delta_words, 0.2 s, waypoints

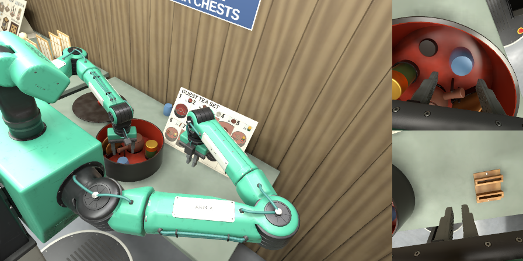R 88 701 621, -1 100 1, 82 1 -58, 15. L -197 817 747, 0 100 1, -96 0 -27, 66. Base. Camera 929, 10 66 75, 99 -15 0

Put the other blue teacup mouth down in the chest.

R right 0 tipaway 0 L right 5 up 25 away 39 tipnear 1 ccw 9 tipright 1 B500500500
